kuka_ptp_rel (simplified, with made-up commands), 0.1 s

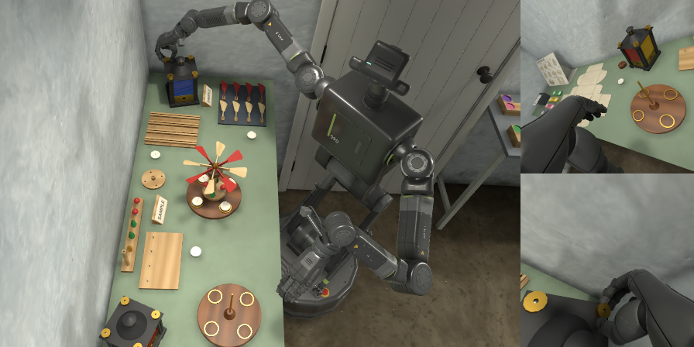R joints 52 107 -91 58 129 -29 -12, 166 -855 177, -1 1 -100, 64 -77 -1, 16, tips 13 32 124, 24 64 125, 6 62 125, -10 40 64, -21 39 58. L joints 55 39 -37 116 43 -103 45, 483 203 287, 0 0 -100, -100 0 0, 96, tips 15 12 123, 21 -106 124, 4 -106 125, -13 -107 122, -28 -104 102. Torso joints 362. Base. Camera 995 431 1521, -45 -37 -81, -74 67 10

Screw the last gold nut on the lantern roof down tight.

R: PTP_REL {A1 -9.09, A2 0.57, A3 4.97, A4 1.85, A5 -5.44, A6 1.69, A7 13.49}
R: GRIP(0.0)
R: SET_thumb({thumb_x 0.1, thumb_y -3.0, thumb_z 1.5})
R: SET_ring({ring_x 0.0, ring_y 0.1, ring_z -1.0})
R: SET_little({little_x 0.3, little_y -0.5, little_z -1.5})
